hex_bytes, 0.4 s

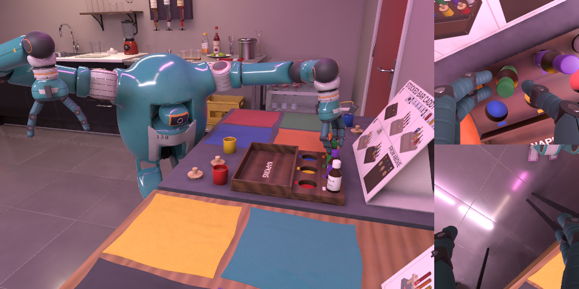R -471 293 856, 0 100 0, 93 0 37, 126, tips 0 -75 146, 12 74 147, -12 74 147. L 356 384 899, 18 98 -8, -68 7 -73, 38, tips 0 28 145, 12 -27 146, -12 -27 146. Base. Camera 485, -1 38 92, 100 2 0

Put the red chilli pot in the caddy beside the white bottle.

8008008008008008000008008008008008008008008008008287FC6D28008008007558008D37FF80072980180072F801800800800
